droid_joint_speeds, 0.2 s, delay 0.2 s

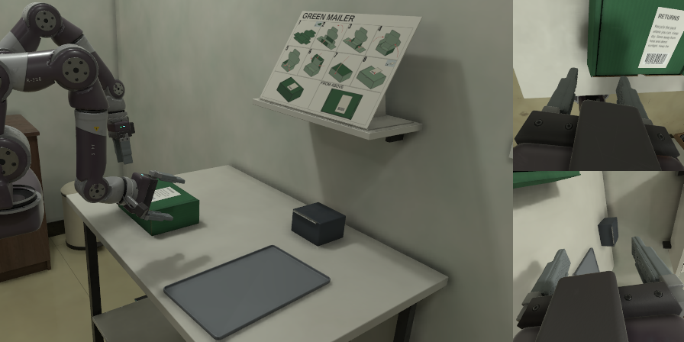R joints 11 -3 74 112 -11 -73 -91, 440 -219 152, 94 1 -34, 34 1 94, 94. L joints -2 31 -1 115 23 33 -22, 450 132 159, 6 -21 -98, -8 -98 20, 60. Torso joints 681. Base. Camera -78 -1215 632, 59 74 -33, 79 -61 5

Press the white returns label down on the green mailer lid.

[0.01, 0.00, 0.00, 0.00, -0.01, 0.00, 0.00, 0.00, 0.22, -0.05, -0.02, -0.04, -0.15, 0.13, -0.09, 0.00, 0.000, 0.000, 0.000, 0.00]
